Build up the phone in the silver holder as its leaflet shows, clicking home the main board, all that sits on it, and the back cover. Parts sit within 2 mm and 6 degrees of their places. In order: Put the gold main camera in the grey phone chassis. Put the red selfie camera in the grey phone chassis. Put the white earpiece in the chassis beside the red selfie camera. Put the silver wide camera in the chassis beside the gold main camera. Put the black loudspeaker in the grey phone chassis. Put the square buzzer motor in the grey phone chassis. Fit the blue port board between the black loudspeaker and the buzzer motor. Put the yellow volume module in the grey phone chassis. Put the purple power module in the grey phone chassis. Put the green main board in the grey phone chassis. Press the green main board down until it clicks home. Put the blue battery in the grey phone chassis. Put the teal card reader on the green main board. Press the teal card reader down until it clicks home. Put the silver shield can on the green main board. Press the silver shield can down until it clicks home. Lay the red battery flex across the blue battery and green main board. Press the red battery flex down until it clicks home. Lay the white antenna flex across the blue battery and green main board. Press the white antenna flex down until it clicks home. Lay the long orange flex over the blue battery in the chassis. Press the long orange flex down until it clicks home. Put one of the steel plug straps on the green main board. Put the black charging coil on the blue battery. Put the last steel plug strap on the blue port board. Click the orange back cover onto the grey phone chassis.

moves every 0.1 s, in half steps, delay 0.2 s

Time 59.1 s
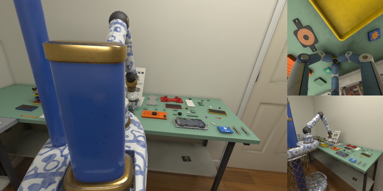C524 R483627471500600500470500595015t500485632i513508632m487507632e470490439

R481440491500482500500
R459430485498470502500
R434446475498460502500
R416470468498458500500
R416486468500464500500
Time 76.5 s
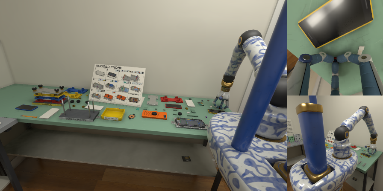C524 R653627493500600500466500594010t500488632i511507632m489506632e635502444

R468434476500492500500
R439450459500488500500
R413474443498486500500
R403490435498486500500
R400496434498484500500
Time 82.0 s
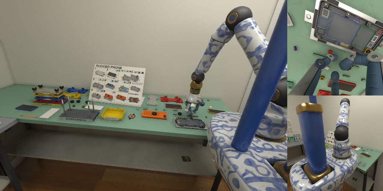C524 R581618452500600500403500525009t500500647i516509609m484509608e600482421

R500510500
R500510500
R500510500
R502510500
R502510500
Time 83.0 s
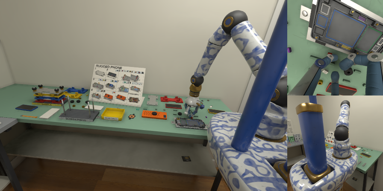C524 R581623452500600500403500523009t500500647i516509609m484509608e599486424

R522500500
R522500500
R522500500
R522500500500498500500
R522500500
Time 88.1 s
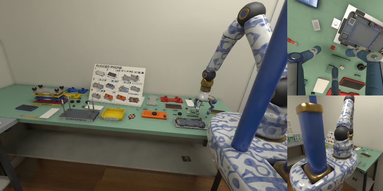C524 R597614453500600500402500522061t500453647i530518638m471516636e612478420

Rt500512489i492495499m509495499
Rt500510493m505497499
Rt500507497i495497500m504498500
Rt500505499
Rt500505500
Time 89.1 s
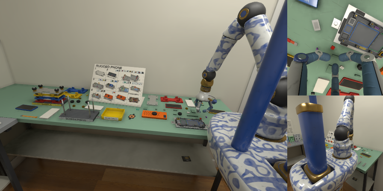C524 R597614453500600500402500522022t500480633i516509633m484509633e612478420

Rt500502500i501501500m499501500
Ri502501501
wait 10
R502500500500504500500
R512504499500526500500
R522510498500550500500
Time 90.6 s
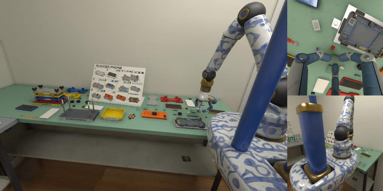C524 R597614453500600500402500522020t500481632i515509633m485509632e612478420

R520514496500568500500
R509518493500572500500
R499526490502554500500
R495532488502530500500
R497522492
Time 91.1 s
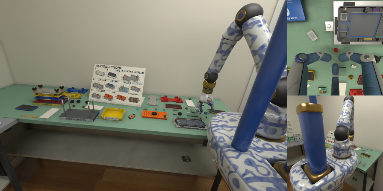C524 R601617452500600500422500563020t500481632i515509633m485509632e610479422

R498508498500502500500
hold
hold
hold
R500502500
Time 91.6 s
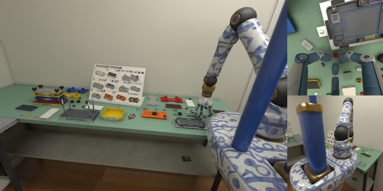C524 R600622451500600500431500573020t500481632i515509633m485509632e607482424

R500508498
R498510498
R498510500498500502500
R500510500
R502510500500500500500
R500510500
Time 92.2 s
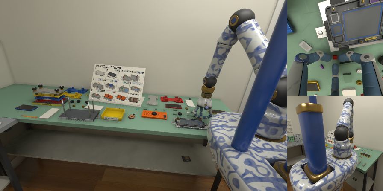C524 R599624450500600500431500573020t500481632i515509633m485509632e607484426

R500508500
R500510500
R500510498
R500510500
R500510500
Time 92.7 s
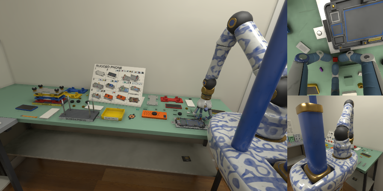C524 R600626450500600500431500573020t500481632i515509633m485509632e606486428

R500500500
hold
hold
Ri501500500
hold
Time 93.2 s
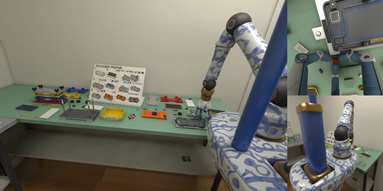C524 R599628450500600500431500573020t500481632i515509632m485509632e606487429

hold
R500494500
R500490500t500503500i499498500m502499500
Rt500505500i496497500m504497500
hold
Rt500504500i496498500m504497500
Rt500504500i496498500m504498500
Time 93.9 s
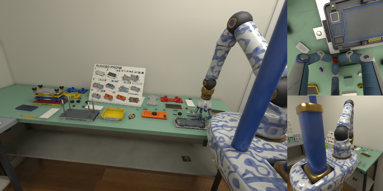C524 R599626450500600500431500573016t500484632i514508632m486508632e606486428

Rt500504500i496498500m504498500
Rt500500499i498499499m501499499
Rt500502497i496498496m504498496
hold
Rt500502498i496498497m504498497
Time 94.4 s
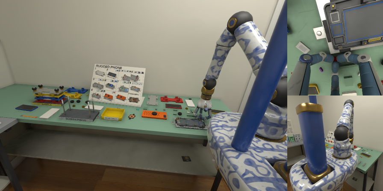C524 R599626450500600500431500573009t500488633i511506634m489506634e606486428

Rt500502499
hold
hold
R500480500
R504458502
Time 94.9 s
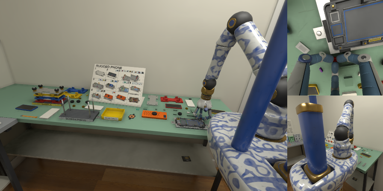C524 R599626450500600500431500573009t500487632i511506633m489506632e606486428

R521440506500498500500
R543436517
R575454530500498500500
R599478540
R612494545498496498500
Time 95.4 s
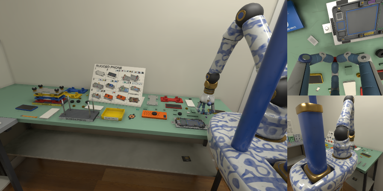C524 R604615452500600500431500572009t500487632i511506633m489506632e612478420

R614500545
R610502543500496500500
R602502542
R589510535502498498500
R568522529502498498500
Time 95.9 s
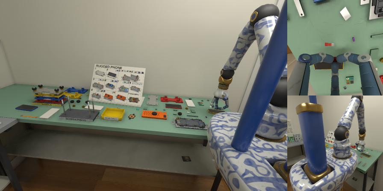C524 R632612464499600499428500570009t500487632i511506633m489506632e630479424

R543534517
R519536507
R504524502
hold
hold
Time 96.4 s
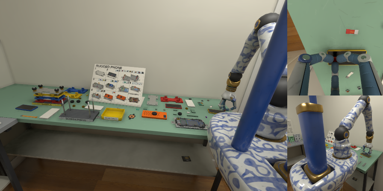C524 R648619470499600500427500569009t500487632i511506633m489506632e640486430

hold
hold
R500500500
R502504500
R502508500
R504508500
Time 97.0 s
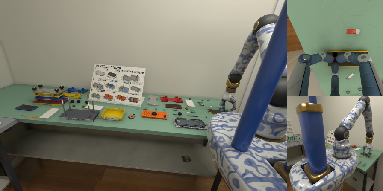C524 R648620470500600500428500569009t500487632i511506633m489506632e640486430

R504508500
R502508500
R500510500
R500510500
R500508500
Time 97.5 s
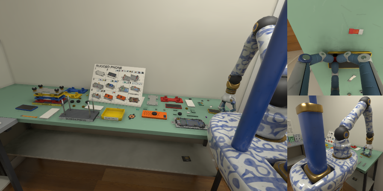C524 R649622470500600500428500569009t500487632i511506633m489506632e641488432

R500508500
R498508500
R500510500
R500500500
hold
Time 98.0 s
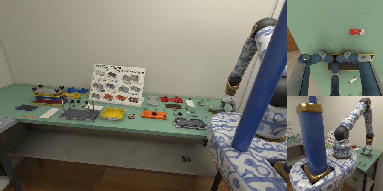C524 R648625470500600500428500569010t500487632i511506632m489506632e641489433

hold
hold
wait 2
R500498498
Rt500502499i497499498m503499498
R500498500t500501500i499500500m501500500
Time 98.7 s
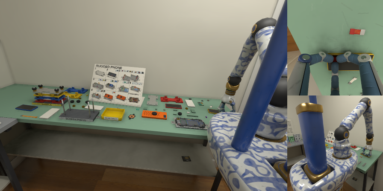C524 R648624470500600500428500569010t500487632i511506632m489506632e641489433

Rt500499500i501500500m499500500
Rt500498500i501501500m499501500
Rt500497500i502501500m498501500
R500500500t500493500i506504500m494504500
Rt500488500i511506500m489506500
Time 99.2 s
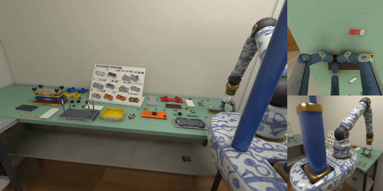C524 R648624470500600500428500569011t500486633i512506633m489506632e641489433

Rt500489501i511507500m489506500
Rt500493500
hold
hold
Rm499501500
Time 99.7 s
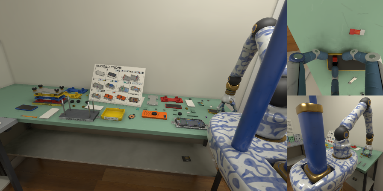C524 R648624470500600500428500569039t500472633i524514633m477513632e641489433

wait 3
R497504488500498500500
R494506478
R494504478500498500500
R497500486
R499500490
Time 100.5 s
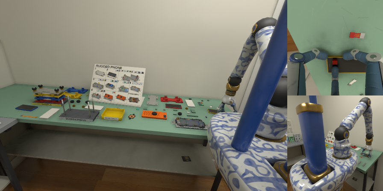C524 R648625468500600500427500568041t500472633i524514633m475514632e641489433

R499500490
R497500488
R497498490
R497498490
R497500490
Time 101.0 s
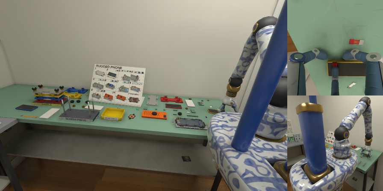C524 R647625465500600500427500568041t500472633i524514633m475514632e641488432

R497500490
R497500490
R499500490
R499500488
R497500488
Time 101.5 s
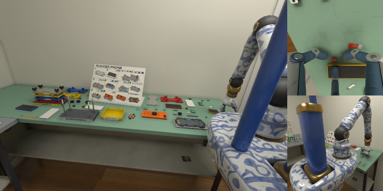C524 R647625462500600500427500568041t500472633i524514633m475514632e641487431

R497498492
R498494496
R500486498
R502472504
R503464512
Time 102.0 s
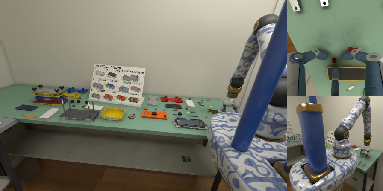C524 R646625460500600500427500568041t500472633i524514633m475514632e641486430

R503472510
hold
hold
hold
R502504500502526500500
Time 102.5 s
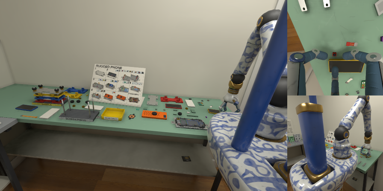C524 R647619461500600500427500568041t500472633i524514633m475514632e640482426

R502508500506554500500
R502506500508570501500
R502502500510576501500
R502502500510580503500
R502502498510580505500t500503500i498498500m502499500
